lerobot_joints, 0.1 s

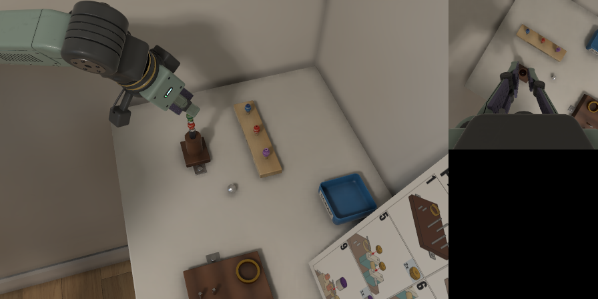R joints -64 98 66 126 95 92 117, 695 -1 953, 48 0 -88, 0 -100 0, 17. Torso joints 583. Camera 401 -405 1495, 40 43 -81, 70 -72 -4
{"j1.pos": -63.8, "j2.pos": 98.2, "j3.pos": 65.6, "j4.pos": 126.2, "j5.pos": 94.6, "j6.pos": 92.1, "j7.pos": 116.7, "grip.pos": 14, "t1.pos": 583.1}

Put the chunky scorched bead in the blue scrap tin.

{"j1.pos": -63.8, "j2.pos": 98.2, "j3.pos": 65.6, "j4.pos": 126.2, "j5.pos": 94.6, "j6.pos": 92.1, "j7.pos": 116.7, "grip.pos": 7, "t1.pos": 583.1}
